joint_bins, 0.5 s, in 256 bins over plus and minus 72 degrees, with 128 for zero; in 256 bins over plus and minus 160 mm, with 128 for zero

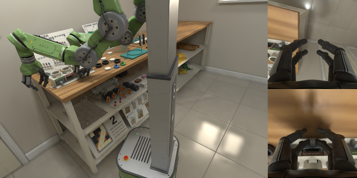R joints -29 -9 40 70 136 119 97, 454 -11 878, 9 -2 -100, 34 94 1, 27, tips 18 -22 147, 18 21 147, -18 14 145, -18 -13 145. L joints 14 -16 53 75 49 -125 -69, 506 281 957, 21 -4 -98, 18 98 0, 29, tips 18 22 147, 18 -23 147, -18 -21 146, -18 21 146. Torso joints 813. Base. Camera -269 740 1333, 36 -77 -53, -93 -36 -9

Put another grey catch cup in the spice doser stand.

130 130 127 126 129 125 128 54 128 128 128 128 128 128 128 128 128 128 128 128 128 128 128 128 128 128 128 58 128 128 128 128 128 128 128 128 128 128 128 128 128 128 128 128
